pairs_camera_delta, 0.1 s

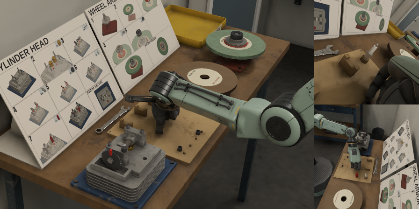R 12 65 1582, -4 80 60, 15 -59 79, 11, tips 22 35 129, 24 77 130, 8 52 90, -13 48 79. Camera 918, 5 -84 -55

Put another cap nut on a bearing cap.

position x=+0 y=+1 z=+1 grip=-6 thumb thumb_x=+0 thumb_y=+5 thumb_z=+0 index index_x=+0 index_y=-4 index_z=+0 middle middle_x=+0 middle_y=+0 middle_z=-1 ring ring_x=+0 ring_y=+0 ring_z=-1
